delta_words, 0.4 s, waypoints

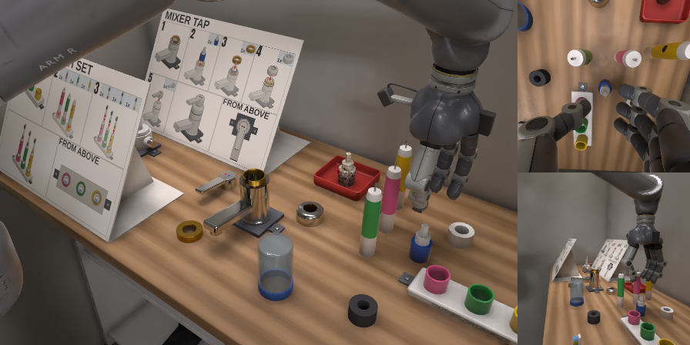R 259 470 638, -1 100 0, 62 0 78, 38, tips 0 -32 176, 30 29 178, 0 29 178, -30 28 178. Base. Camera 616, -1 56 83, 100 2 0

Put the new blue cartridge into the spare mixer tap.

R right 4 down 52 cw 11 close 1t500501500i500500500m500499500r500500500
